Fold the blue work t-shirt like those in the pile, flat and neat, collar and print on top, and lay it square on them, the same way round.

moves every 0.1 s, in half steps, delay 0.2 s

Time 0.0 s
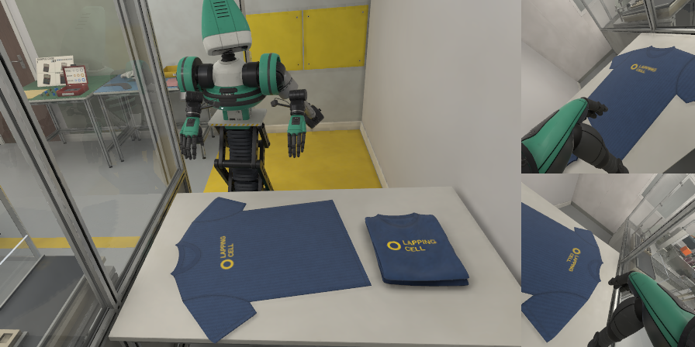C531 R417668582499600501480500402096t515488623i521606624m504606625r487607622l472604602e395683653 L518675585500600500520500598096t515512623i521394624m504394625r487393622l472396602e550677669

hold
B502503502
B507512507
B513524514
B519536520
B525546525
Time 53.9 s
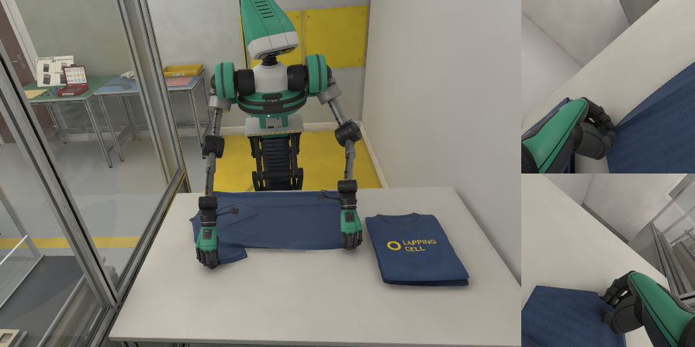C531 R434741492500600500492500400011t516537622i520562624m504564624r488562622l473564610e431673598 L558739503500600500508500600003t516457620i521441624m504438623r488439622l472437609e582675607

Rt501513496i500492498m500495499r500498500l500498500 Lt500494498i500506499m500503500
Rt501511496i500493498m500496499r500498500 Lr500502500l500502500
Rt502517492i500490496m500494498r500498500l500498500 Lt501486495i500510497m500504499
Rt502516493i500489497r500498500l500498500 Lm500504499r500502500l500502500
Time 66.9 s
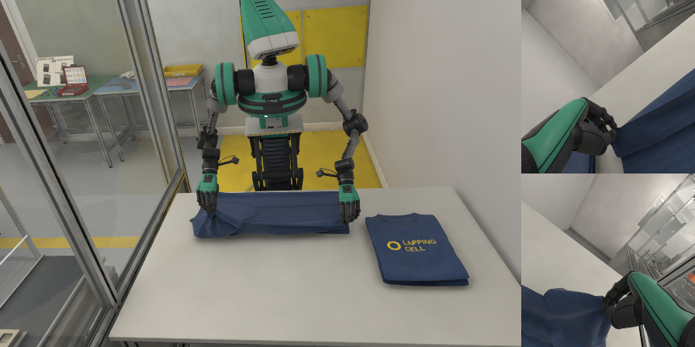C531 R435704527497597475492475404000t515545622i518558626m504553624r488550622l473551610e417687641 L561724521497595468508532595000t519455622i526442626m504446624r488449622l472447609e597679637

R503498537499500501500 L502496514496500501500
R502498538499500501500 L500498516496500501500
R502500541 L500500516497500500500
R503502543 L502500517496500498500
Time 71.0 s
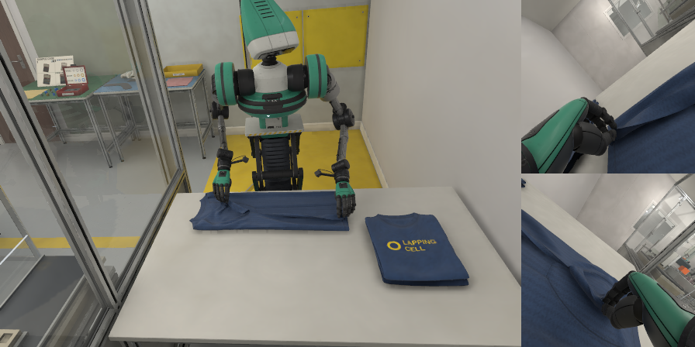C531 R440734579498594467493467406000t515545622i518558626m504554624r488550622l473551610e431669697 L562734541496588452507548588000t519455622i526442626m504446624r488449622l472447609e589682663

hold
hold
hold
Rt504526486i502478491m500493496r500502500l499502500 Lt500475487i494519492m500507497r499499500l500499500
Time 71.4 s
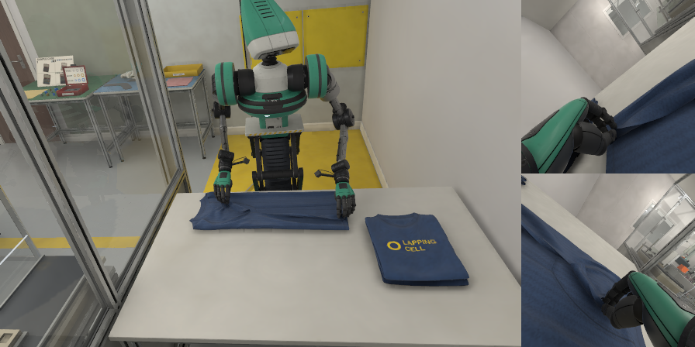C531 R440736580497594467492467406000t515545622i518558626m504554624r488550622l473551610e432669697 L562735541496588453507547588000t519455622i526442626m504446624r488449622l472447609e588682664

Rt502509495i502489495m500501499r499508500l500505500 Lt498491495i495510496m500499499r499493500l499493501
Rt500490501i503502499m500509500r500514501l499512500 Lt497510501i498496499m500491501r500490500l500488501
Rt500483502i503508499m500512501r500515500l500512500 Lt498517502i500492499m500488501r500486500l500487500
Rt499481503i502509500m500511501r501509500l499511500 Lt498519503i500491500m500489501
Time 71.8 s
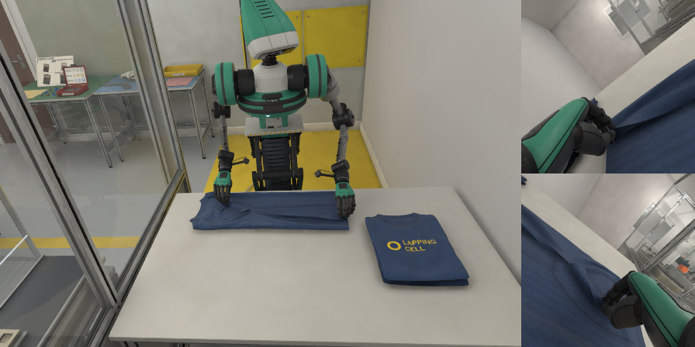C531 R440735580497594467492467406000t516543622i519558625m504556624r487557622l472557610e432669697 L562735541496588453507547588000t517457622i521442625m504442624r487443622l472441610e588682664

Rt500489502r500504499l501507500 Lt499511502m500495501l501495499
Ri500502500m500502500 Lt500503500i500499500m500499500
Rt500501500 Lt500499500m500501500
R500500503503500500500t500501500r500501500l500501500 L500500500503500500500t500499500i499500500r500499500l500499500
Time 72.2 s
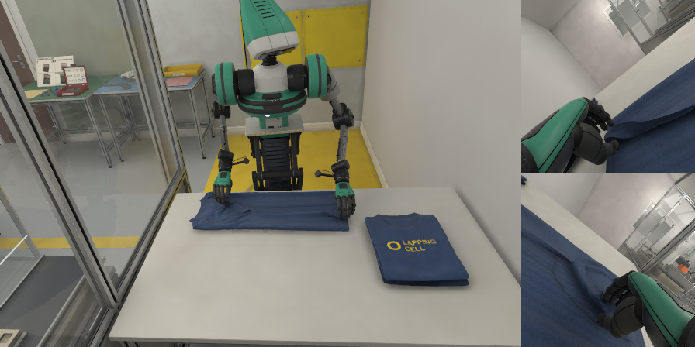C531 R440735580497594467492467406026t515526625i521567625m504567625r488566621l473568610e432669697 L562735541496588453507547588026t515474624i521433625m504433625r487434622l473432609e588682664

R500500506506500500500 L500500503507500499500
R501500510510500499500t500498500i500501500m500501500r500502500l500502500 L501498507510500499500t500501500i500499500m500499500r500498500l500498500
R502500511513500499500 L501498510513500499500
R502500514514500498500t500498500i500502501m500502501r500502500l500502500 L501498513516500500500t500502500i500498500m500498500
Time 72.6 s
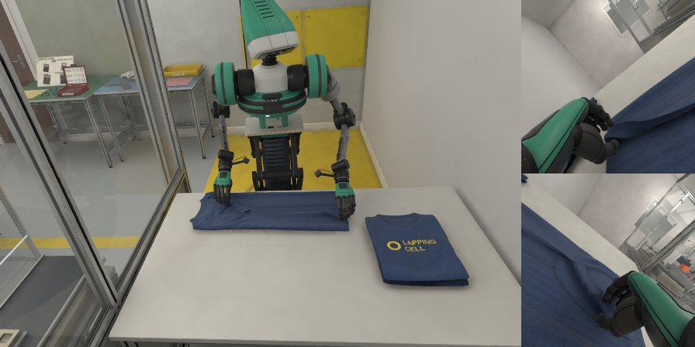C531 R440736581497595470492470405025t515527625i521567625m504567625r487568621l473569610e430669697 L562735542497590457507544590025t515473624i521433625m504433625r487432622l473431609e591681663

R502500517514500498500 L502498514517500498500i500499500
R503500524517498498500t500499500i500501500m500501500 L502498517518500500500t500502500i500498500m500498500r500499500l500499500
R504498529518498500500 L503500521518500500500m500499500
R501496528518500500500i500501500m500501500r500501500l500501500 L501498526520500498500
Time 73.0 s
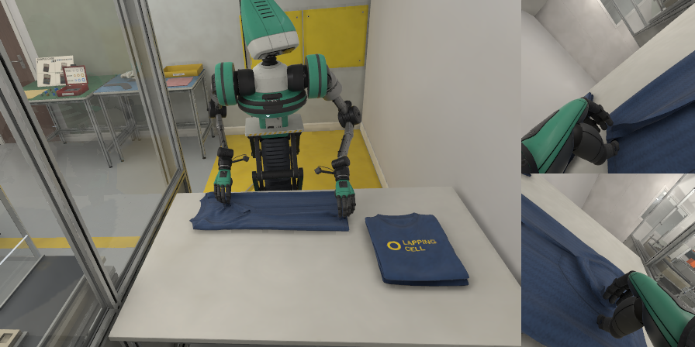C531 R441736585498598480492480402029t515525624i521569626m504569626r487569621l473571610e425667697 L563735546497594467507533594029t515475624i521431625m504431625r487431622l473429609e597677661

R500494524517500498500m500501500 L501498528520500498500
R495482518514500498500t500499500i500501500m500501500r500501500 L502494530520500498500l500499500
R487462512510500499500 L504494531520500498500
R481452506508500501500i500501500m500501500r500501500l500501500 L504482529517500498500t500501500m500499500r500499500e534470494
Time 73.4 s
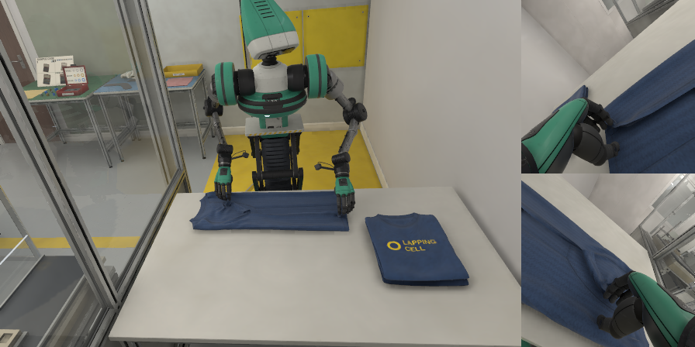C531 R441734591499600492492492401030t515524624i521570626m504570625r487570621l473572610e420664697 L563735552498598481508520598030t515476624i521430625m504431625r487431622l473429609e603673659

R479458503507500499500t500499500 L506464524513500499500e536466495
R473468497506500500500t500499500 L506452519508500501500t500501500i500499500m500499500r500498500l500499500
R468474491504500499500 L505452512508500501500
R465480485504500499500t500499500l500501500e456488480 L505456506t500501500i500499500m500499500l500499500
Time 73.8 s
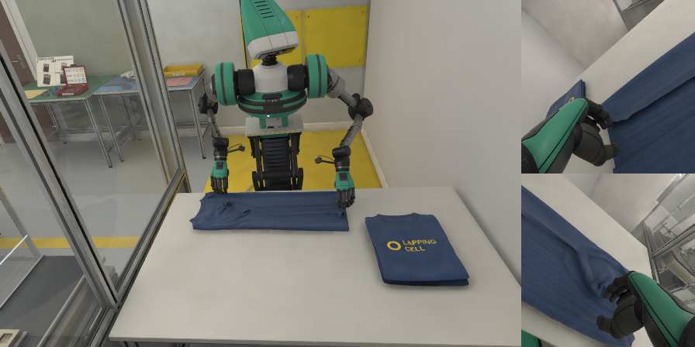C531 R436726592499600497491497400032t515523624i521571626m504571625r487571621l472573610e413661697 L564728557499599490508510599032t515477624i521430625m504430625r487429622l473428609e609667659

R463484482 L508458501504500499500
R464488481503500500500 L507462499504500499500i500499500l500499500
R467490481503500500500 L509466498
R477494486503500500500 L506476498503500500500
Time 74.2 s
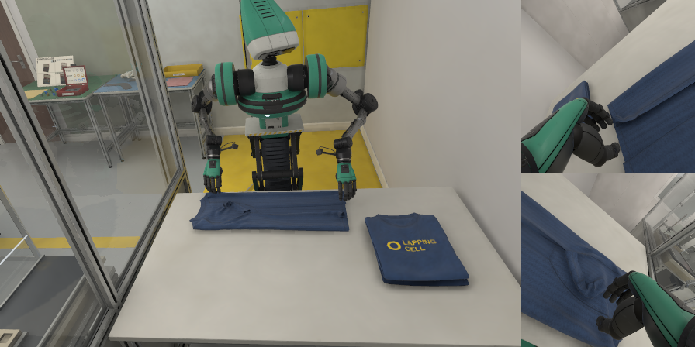C531 R429722589500600499491499400033t515523624i521571626m504571625r487571621l472574610e405658693 L566720558499600493508507599033t515477624i521429625m504429625r487428622l472427609e614662657

R488498492 L503488500
hold
hold
hold
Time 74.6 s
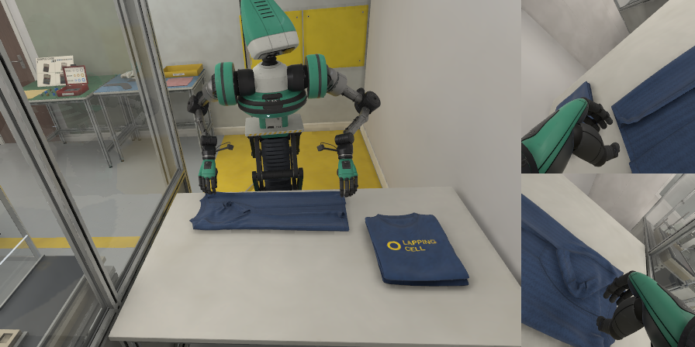C531 R426722587500600501491501400033t515523624i521571626m504571625r487571621l472574610e402658690 L566717558499600495508505600034t515477624i521429625m504429625r487428622l472426609e615660656

hold
R503498495500496500500t500499500i500501500m500501500r500501500 L499500493500508500500
R508498488500490500500i500502500m500502500l500501500 L499500487500516500500
R510498484500488500500r500501500 L500500482501522499500
R512498481500486500500t500499500r500501500l500502500 L500500482501524499500
R513498478500486500500r500501500 L498498480503528500500
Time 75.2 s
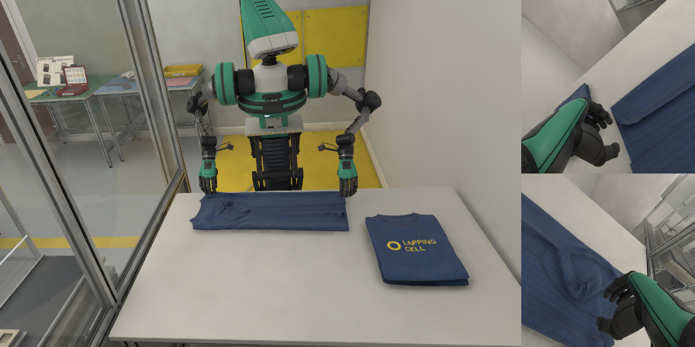C531 R427722585500600501496501400035t515522624i521572626m504572625r487572621l472574610e400658688 L566717557499600495515505599034t515477624i521429625m504429625r487428622l472426609e617658653

R514498477500484500500t500498500i500501500m500501500r500502500 L500500479503530500500
R517498477500482500500 L500500476501532499500
R517498477500482500500i500501500m500501500l500501500 L500500476501534499500
R516498475500482500500i500501500m500501500 L499500474503534500500i500501500
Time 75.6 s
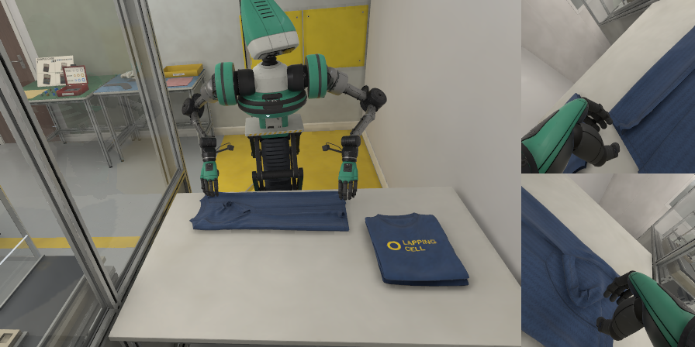C531 R430721581500600501506501400037t514521624i521573626m504573625r487574621l472576610e395659681 L566717553499600497535503594034t515477624i521429625m504429625r487428622l472426609e620653646

R517498474500480500500t501498500i500502500m500502500r500501500l500502500 L499500474503536500500
R518498476500480500500 L499502474501538499500
R518498476500480500500r500502500 L499502474501538499500t500499500r500501499l500501500
R520498474499480499500t500499500m500501500 L497502476503538500500m500501500
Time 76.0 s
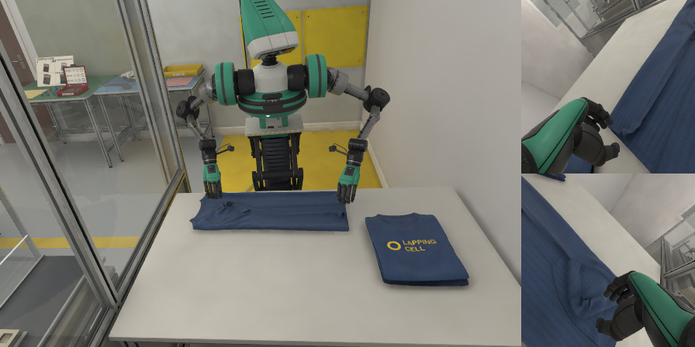C531 R433721576499600501520501402040t515519624i521575626m504575625r487575621l472577610e389659672 L566718548500600499557501582033t515477624i521429625m504429625r487428622l472426609e620652639

R521500476499480499500t500498500i500501500m500501500l500502500 L497502476503540500500
R521504479500478500500r500501500 L496506477500540500500
R518508478500478500500i500502500m500501500r500501500 L496508477500540500500
R518510478500480497500r500501500 L497510479500538500500i500501500
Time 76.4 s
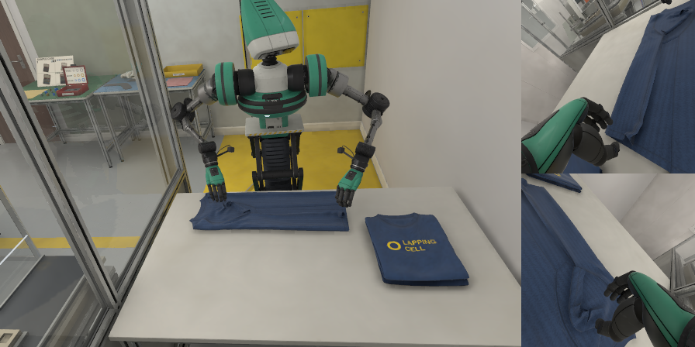C531 R438721571499600501534501406043t515518624i521576626m504576626r487576621l472579610e386658663 L565718543500600500578500563032t515476624i521429625m504430625r487429621l472427609e616657631

R520512480500480497500t500499500m500502500r500502500l500501500 L497510479500538500500
R520512480500480500500m500501500r500501500 L498512483500536500500
R519514483500482500500t500498500i500501500m500501500r500501500l500501500 L498512483499534499500
R519516483499484499500 L498514483500534500500m500501500
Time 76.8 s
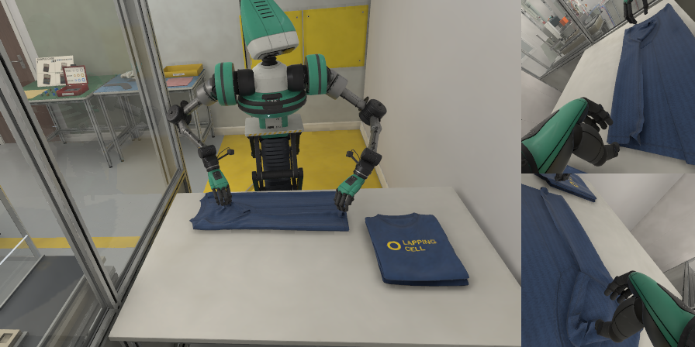C531 R441724566500600501548501412046t515517624i521577626m504578626r487578621l472580610e384658655 L564721538499600500592500539032t515476624i521430625m504430625r487429621l472427609e611661623

R518516484499484499500i500501500m500501500r500501500l500501499 L497514484500532500500
R515514487499484499500i500501500 L498512486500528500500
R515514490500486500500t500499500i500501500m500501500r500501500l500501500 L497512487499526499500r500501500l500501500
R513514491500488500500 L498512489499524499500t500499500
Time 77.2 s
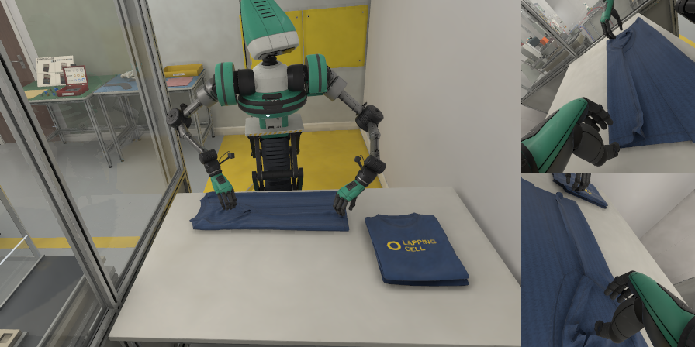C531 R445727563500600501558501418048t515515624i521578626m504578626r487579621l472581609e385661649 L564723535499600500599501517031t515476624i521430625m504431625r487429621l472427609e605663615

R512512492500490500500 L498510491500520500500
R506506495 L500506494
hold
hold
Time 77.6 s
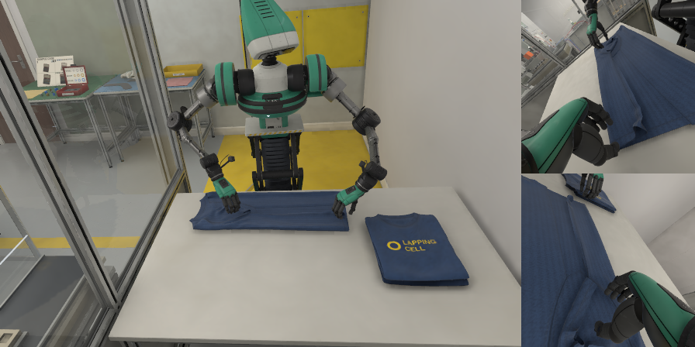C531 R447730561500600501564501423049t515514624i521579626m504579626r487579621l472582609e386663646 L564726533499600500600501501030t515476624i521430625m504431625r487430621l472428609e601663610

hold
R499506501497500503500t500501500i500499500m500499500
R494512502493500507500r500498500l500498500
R494518505491502511500t500506500i500497500m500498500
